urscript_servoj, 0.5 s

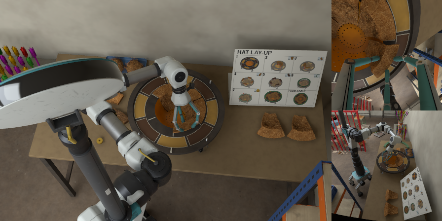R joints 95 -5 95 113 -112 -86 94, 191 -495 146, -37 13 -92, -87 30 39, 47, tips 0 -31 200, 24 16 199, -25 16 199. Torso joints 310. Base. Camera -358 68 1748, 37 -30 -88, -67 -75 -2
servoj([1.6596, -0.0935, 1.6603, 1.9645, -1.9518, -1.5033, 1.6355])
rq_move(186)
set_thumb([0.000, -0.031, 0.200])
set_index([0.024, 0.016, 0.199])
set_middle([-0.025, 0.016, 0.199])
set_torso([0.310])
set_base([0.000, 0.000, 0.0000])

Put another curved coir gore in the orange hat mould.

servoj([1.6127, -0.0994, 1.6994, 1.9629, -1.8920, -1.4694, 1.6330])
rq_move(194)
set_thumb([0.000, -0.030, 0.200])
set_index([0.023, 0.015, 0.199])
set_middle([-0.023, 0.014, 0.199])
set_base([0.000, 0.000, -0.0002])
